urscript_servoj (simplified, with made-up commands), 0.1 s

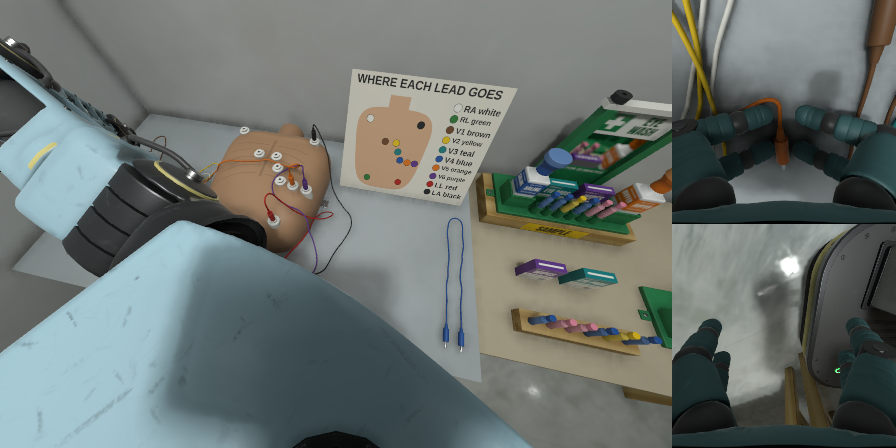R joints -43 7 0 58 -163 18 76, -52 -291 429, -5 0 -100, -5 100 0, 112, tips 19 -66 131, 19 66 131, -19 66 131, -19 -66 131. L joints 21 106 -98 69 -23 39 50, 89 712 772, -1 0 -100, -57 82 0, 16, tips 19 16 109, 19 -16 109, -19 -16 108, -19 16 108. Torso joints 679. Base. Head 40 62. Camera 98 41 1360, 36 30 -88, 64 -77 0
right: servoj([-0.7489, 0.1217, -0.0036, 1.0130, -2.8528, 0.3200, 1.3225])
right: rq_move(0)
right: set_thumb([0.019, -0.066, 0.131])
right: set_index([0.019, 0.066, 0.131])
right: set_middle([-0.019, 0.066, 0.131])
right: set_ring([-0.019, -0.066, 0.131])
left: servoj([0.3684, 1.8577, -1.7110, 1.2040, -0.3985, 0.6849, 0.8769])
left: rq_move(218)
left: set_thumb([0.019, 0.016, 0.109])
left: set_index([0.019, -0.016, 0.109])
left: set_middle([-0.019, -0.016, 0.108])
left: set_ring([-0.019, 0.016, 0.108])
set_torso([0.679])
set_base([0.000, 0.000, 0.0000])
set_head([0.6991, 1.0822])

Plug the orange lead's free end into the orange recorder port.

right: servoj([-0.7524, 0.1195, -0.0008, 1.0190, -2.8573, 0.3227, 1.3238])
left: servoj([0.3677, 1.8461, -1.7124, 1.1934, -0.3980, 0.6895, 0.8776])
left: rq_move(237)
left: set_thumb([0.019, 0.011, 0.109])
left: set_index([0.019, -0.011, 0.109])
left: set_middle([-0.019, -0.012, 0.109])
left: set_ring([-0.019, 0.012, 0.109])
set_base([0.000, 0.000, -0.0001])
